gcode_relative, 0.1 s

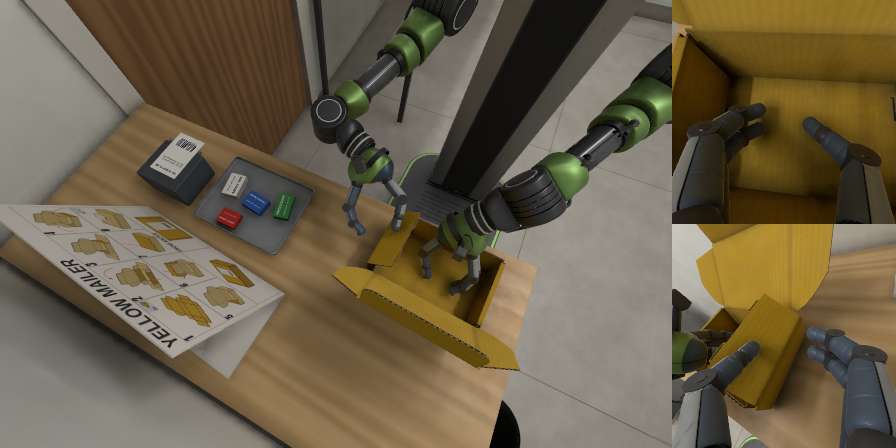R 526 -143 99, 73 53 -44, 46 -85 -26, 52, tips 0 -35 146, 12 33 147, -12 34 146. L 540 19 23, 58 8 -81, -2 -99 -11, 40, tips 0 29 145, 12 -28 147, -12 -28 146. Base. Camera 772 -70 670, -34 -24 -91, -49 87 -5

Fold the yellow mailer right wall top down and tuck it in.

T1 G91 G1 X-2.2 Y2.7 Z-2.4 A4.2 B3.2 C-2.4 S52.8
T2 G91 G1 X0.0 Y0.0 Z0.0 A0.0 B0.0 C0.0 S61.7
